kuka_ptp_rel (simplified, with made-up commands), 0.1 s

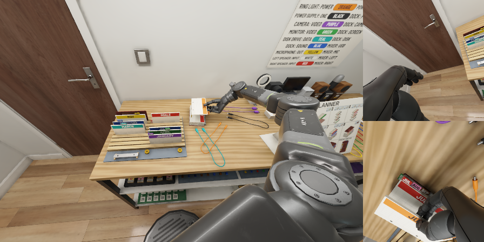R joints 73 68 -90 51 -38 67 -90, 530 -487 98, 55 82 -16, -10 -13 -99, 0, tips 15 40 124, 23 54 125, 7 54 125, -11 43 56, -22 42 51. L joints 32 119 19 117 121 -86 33, 272 340 477, 0 0 -100, -100 0 0, 96, tips 15 12 123, 21 -106 124, 4 -106 125, -13 -107 122, -28 -104 102. Torso joints 308. Base. Head -30 44. Camera 76 -41 582, 61 -36 -71, -50 -87 1

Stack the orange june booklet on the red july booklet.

R: PTP_REL {A1 -0.20, A2 -0.17, A3 0.03, A4 -0.03, A5 0.05, A6 -0.22, A7 -0.04}
